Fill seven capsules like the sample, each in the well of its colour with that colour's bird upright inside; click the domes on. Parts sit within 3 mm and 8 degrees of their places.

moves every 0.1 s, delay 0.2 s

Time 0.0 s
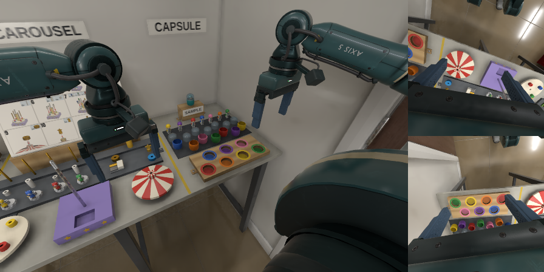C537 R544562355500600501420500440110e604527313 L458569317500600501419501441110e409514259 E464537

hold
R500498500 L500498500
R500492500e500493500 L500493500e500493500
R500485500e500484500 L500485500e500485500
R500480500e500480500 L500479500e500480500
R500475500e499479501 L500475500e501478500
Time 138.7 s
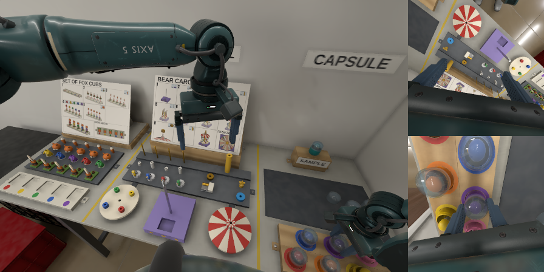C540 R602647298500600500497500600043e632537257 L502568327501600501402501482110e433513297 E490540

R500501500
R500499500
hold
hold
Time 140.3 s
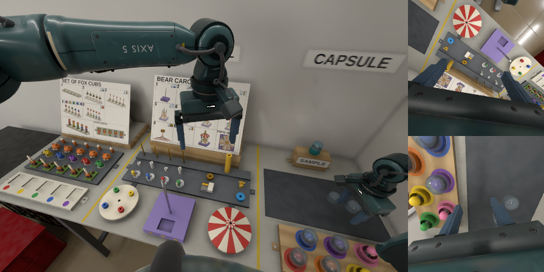C540 R616635322500600500497500600057e631539261 L501568327501600500402501483110e432512297 E490540

R522511538
R518515530501500500500
R513518522501500500500e490515522
R507518511
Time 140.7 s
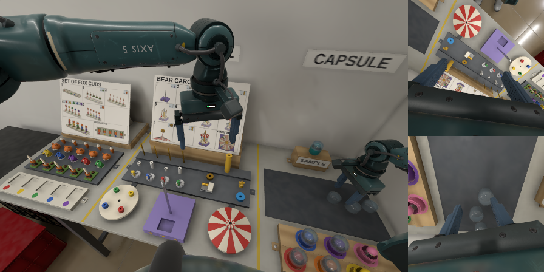C540 R625640338499600500497500600057e627550272 L501568327501600500402501483110e432512296 E490540

R503514505
R501509500
hold
hold
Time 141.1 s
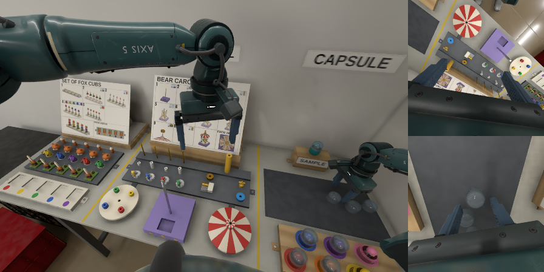C540 R627646341500600500496500600057e624553277 L501568327501600500402501482110e432512297 E490540

hold
R500505499
R500511499
R500515499
R500516499
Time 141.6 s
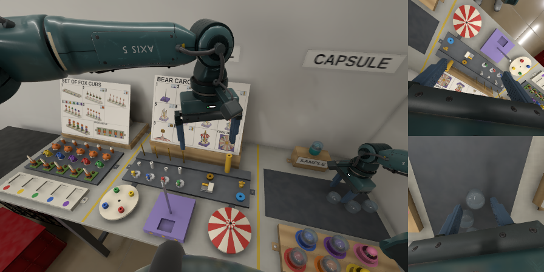C540 R627648341500600500496500600057e624554277 L501568327501600500402501482110e432512297 E490540

R499513500
R500510500
R500507500
R500504501500500500476
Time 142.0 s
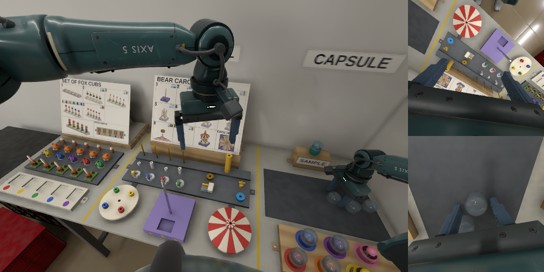C540 R627654341500600500497500600057e622557279 L501568327501600500402501482110e432512297 E490540

R500502501
R500501500
R500501500
hold
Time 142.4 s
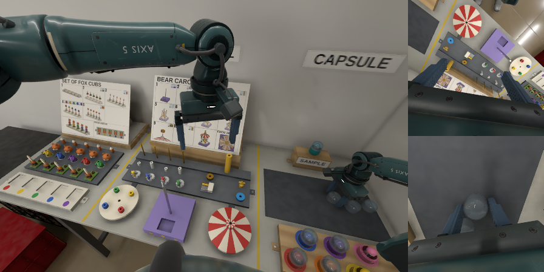C540 R627656341500600500497500600043e622558279 L501568327501600500402501482110e432512297 E490540

hold
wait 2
R498493496
R497485491
R495480479
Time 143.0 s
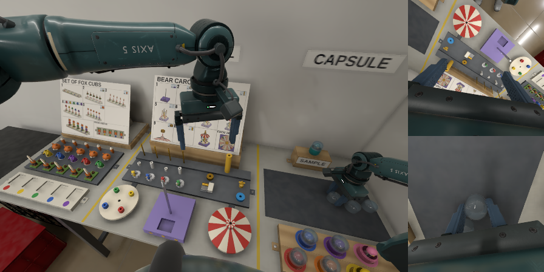C540 R627656341500600500496500600041e623557279 L501568327501600500402501482110e432512297 E490540

R491480468
R488481458
R486482453
R485483450499500500500
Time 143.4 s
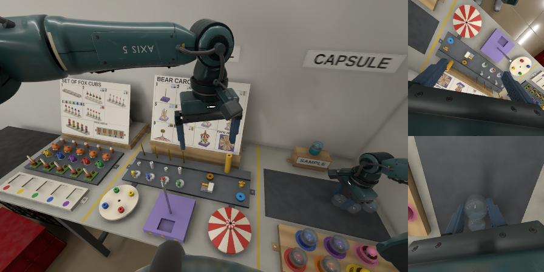C540 R624647330500600501496499600041e629546267 L501568327501600500402501482110e432512297 E490540

R485484449
R485485450500500500500e502471468
R485486450e499472469
R484487449e497471470
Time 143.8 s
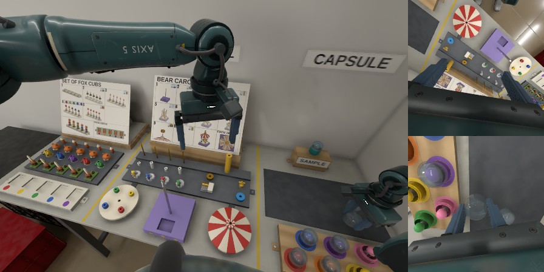C540 R617639308500600500496500600041e632532253 L501568327501600500402501482110e432513297 E490540

R485489450499500500500e495473474
R487496457
R490504466
R495510481
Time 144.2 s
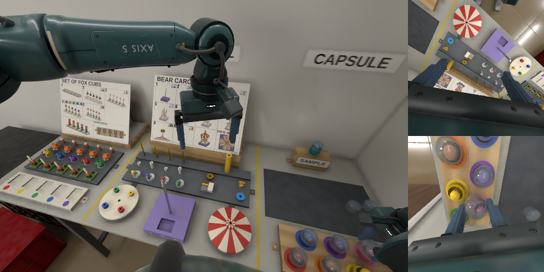C540 R611634286500600500497500600041e630520241 L501568327501600500402501482110e432512297 E490540

R498513492
R500509498
hold
hold
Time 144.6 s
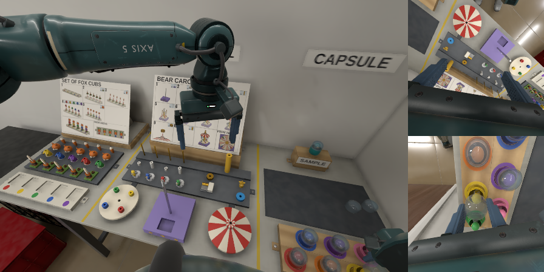C540 R608638278499600500497500600041e630521242 L501568327501600500402501483110e432512297 E490540

hold
R499506501
R499512502
R499514501
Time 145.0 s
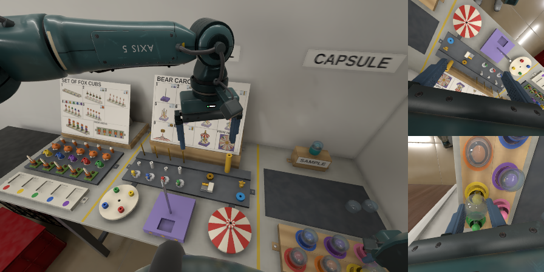C540 R608639279500600500497500600041e630522243 L501568327501600500402501483110e432512297 E490540

R500514500
R500511500
R500508500
R501504500
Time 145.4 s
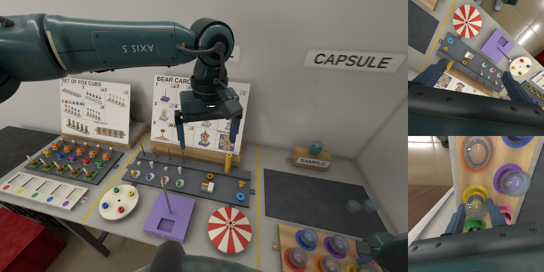C540 R608645279499600500497500600042e631526247 L501568327501600500402501482110e432512297 E490540

hold
R500500500
hold
hold
hold
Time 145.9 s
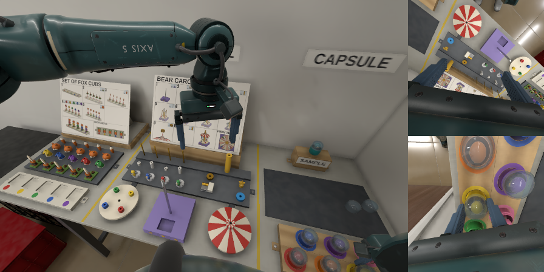C540 R608646279499600500497500600043e631527247 L501568327501600500402501482110e432512297 E490540

R500499500
R499499500
hold
R499500499
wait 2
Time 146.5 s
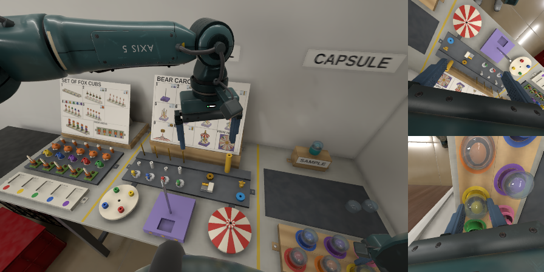C540 R608646279500600500497500600043e631527247 L501568327501600500402501482110e432512297 E490540

hold
R500503500
R500505500
R500506500
R500509500
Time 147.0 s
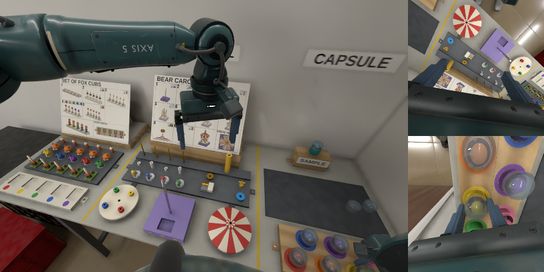C540 R608646279499600500497500600043e631527248 L501568327501600500402501482110e432512297 E490540

R500510500500500500500
R501511500
hold
hold
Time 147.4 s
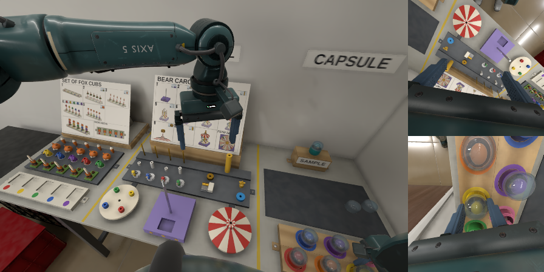C540 R608647279500600500497500600043e632528248 L502568327501600501402501482110e433512297 E490540

R501506500
R501501499500500500514
R501500499
R500500500
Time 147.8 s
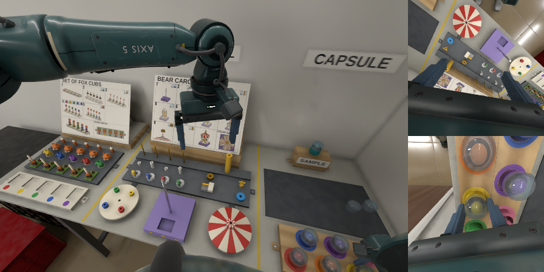C540 R608646278499600500497500600043e631527247 L501568327501600500402501483110e432512297 E490540

hold
hold
hold
hold
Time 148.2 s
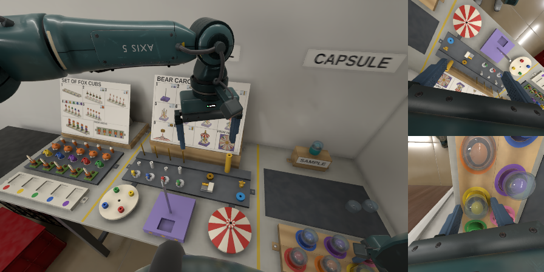C540 R608646278500600500497500600057e631527247 L501568327501600500402501482110e432512297 E490540

hold
R500492500
R501483501
R505476506e497486485
R509473514
R515479526
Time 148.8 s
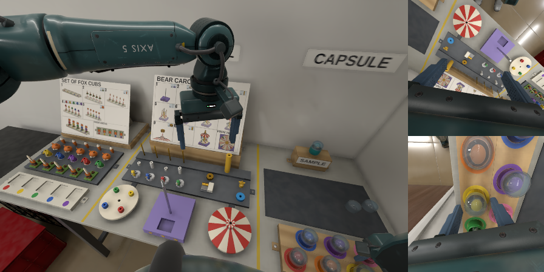C540 R608641279500600500497500600057e631523243 L501568327501600500402501482110e432512297 E490540

R521489535
R524496540
R524499541
R524502541
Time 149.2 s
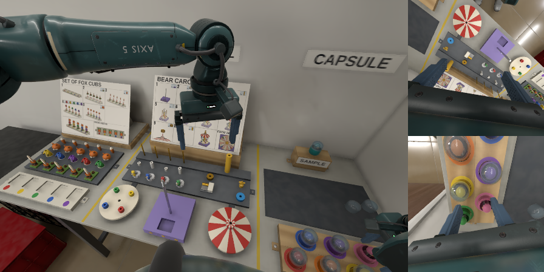C540 R616634292500600500497500600057e631524245 L501568327501600500402501482110e432512297 E490540

R524504541500500501500
R524505540
R524506540
R524508540
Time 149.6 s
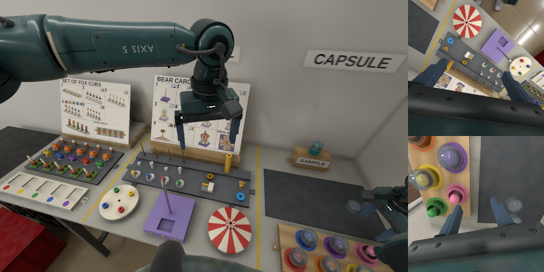C540 R627635310499600500497500600057e632533254 L501568327501600500402501483110e432512297 E490540

R523511538
R519514531
R514517522
R508517512
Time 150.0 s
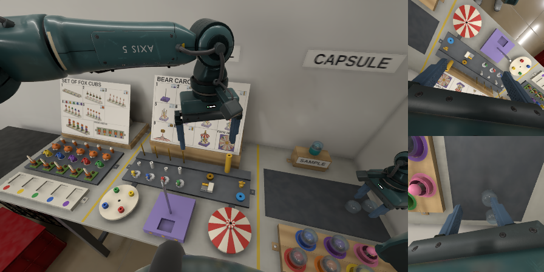C540 R637639327500600500497500600057e629545266 L501568327501600500402501482110e432512297 E490540

R503514504
R501508500
hold
hold
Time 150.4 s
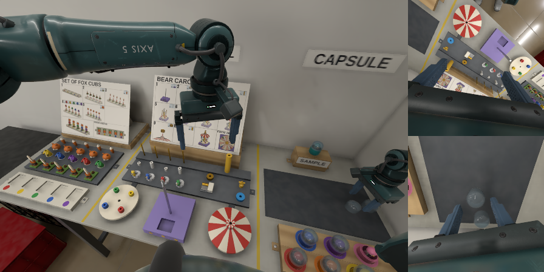C540 R640646332500600500497500600057e627550270 L501568327501600500402501482110e432512297 E490540

hold
R500505500
R500511500
R500515500
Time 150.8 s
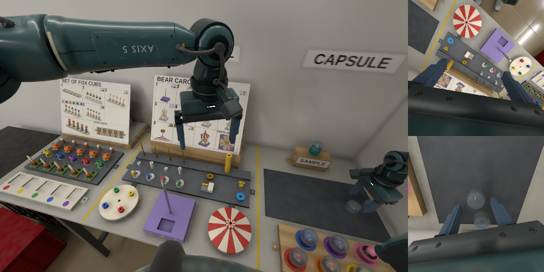C540 R640647332500600500497500600057e627550271 L501568327501600500402501482110e432512297 E490540

R500516500
R500514500
R500511500
R500507500
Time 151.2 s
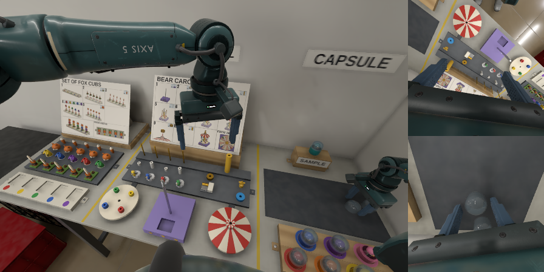C540 R640653332500600500497500600057e626554273 L501568327501600500402501482110e432512297 E490540

R500504500500500500476
R500502500
hold
R500501500
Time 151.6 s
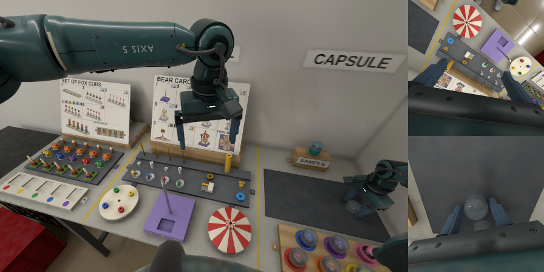C540 R640656332500600500496500600043e625555274 L501568327501600500402501483110e432512297 E490540

hold
hold
R498494495
R495487488
R491482478
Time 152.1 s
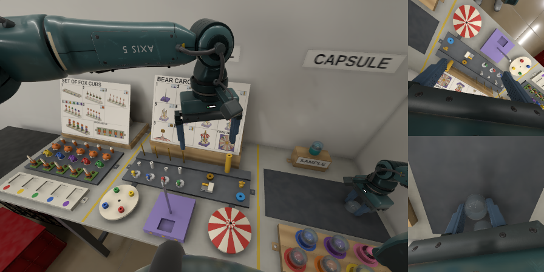C540 R640655331500600500496500600041e626554273 L501568327501600500402501482110e432512297 E490540

R486480469
R482479461
R480478456
R480478454e504465466
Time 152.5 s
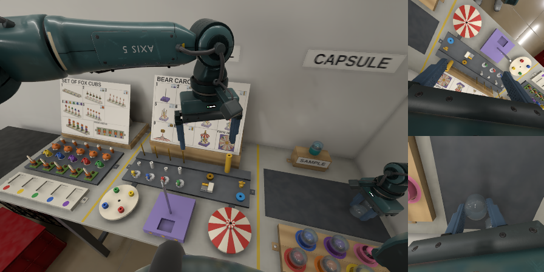C540 R635647320501600500497500600041e631541262 L501568327501600500402501482110e432512297 E490540

R480479454500500500500
R482484459
R485490467
R490500479
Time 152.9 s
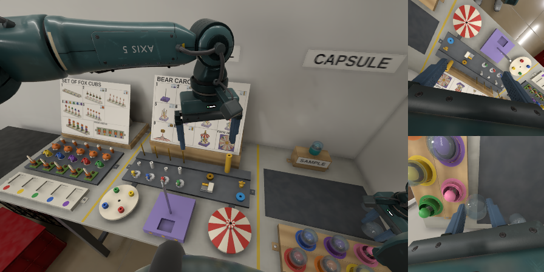C540 R626638300500600501497499600041e631527248 L501568327501600500402501482110e432512297 E490540

R495508490
R498507496
hold
hold
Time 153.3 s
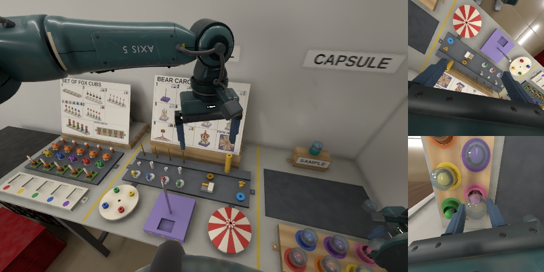C540 R622638292500600500497500600041e631524247 L501568327501600500402501483110e432512297 E490540

R501506500
R501512501
R500515501
R500514500
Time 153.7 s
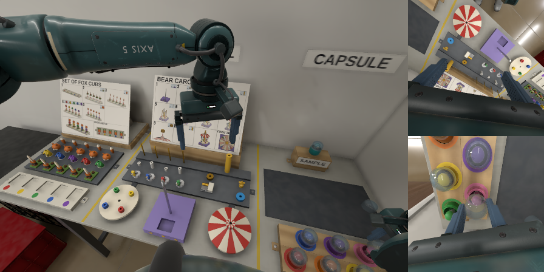C540 R622640292500600500497500600041e631526248 L501568327501600500402501483110e432512297 E490540

R500511500
R501508500
R500504500
hold
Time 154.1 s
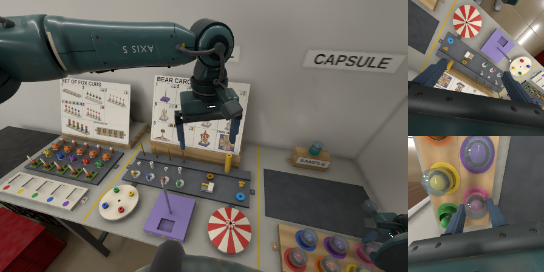C540 R622646292500600500497500600042e631529251 L501568327501600500402501482110e432512297 E490540

hold
hold
R500503500
R500505500
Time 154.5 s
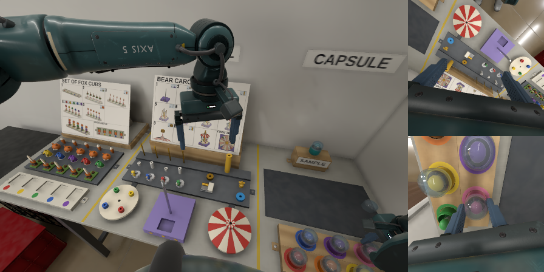C540 R622646292500600500497500600043e632529251 L501568327501600500402501482110e432512297 E490540

R500507500
R500509500
R500511500
R500511500
R500511500
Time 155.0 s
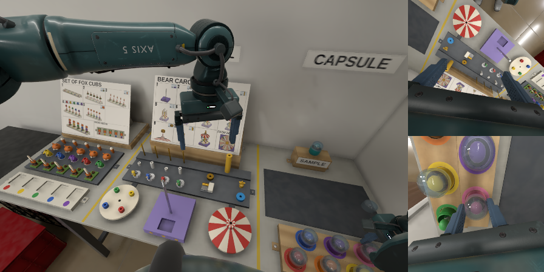C540 R623647293500600501497499600043e632530252 L502568327501600501402501482110e433513297 E490540

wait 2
R500506500
R500501499499499500514
R500500500
R500499500500500500500
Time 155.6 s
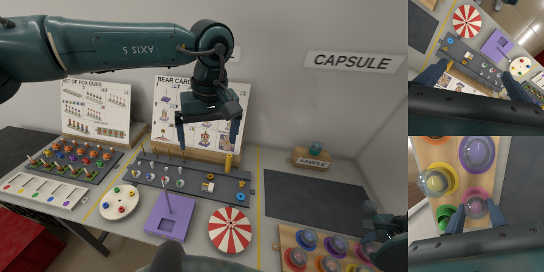C540 R623647293500600500497500600043e632529251 L501568327501600500402501483110e432512297 E490540

hold
hold
hold
hold
